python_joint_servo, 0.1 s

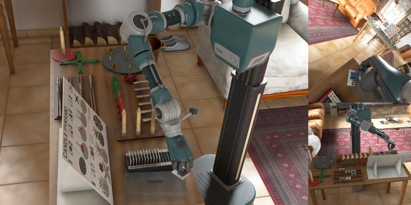R joints 94 3 -126 91 90 -17 6, 444 198 82, 1 1 -100, 11 99 1, 14, tips 15 31 124, 24 59 126, 6 60 125, -10 40 66, -21 39 59. Torso joints 707. Base. Camera 1134 878 1155, -48 -61 -63, -81 59 5
arm.servo_j([1.648, 0.056, -2.195, 1.592, 1.564, -0.295, 0.097])
arm.gripper.move(0.014)
arm.move_thumb(0.015, 0.031, 0.124)
arm.move_index(0.024, 0.059, 0.126)
arm.move_middle(0.006, 0.060, 0.125)
arm.move_ring(-0.010, 0.040, 0.066)
arm.move_little(-0.021, 0.039, 0.059)
torso.move(0.707)
base.move(0.000, 0.000, 0.000)

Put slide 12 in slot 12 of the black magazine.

arm.servo_j([1.648, 0.056, -2.195, 1.592, 1.565, -0.296, 0.095])
arm.gripper.move(0.005)
arm.move_thumb(0.015, 0.035, 0.124)
arm.move_index(0.024, 0.053, 0.125)
arm.move_middle(0.006, 0.055, 0.125)
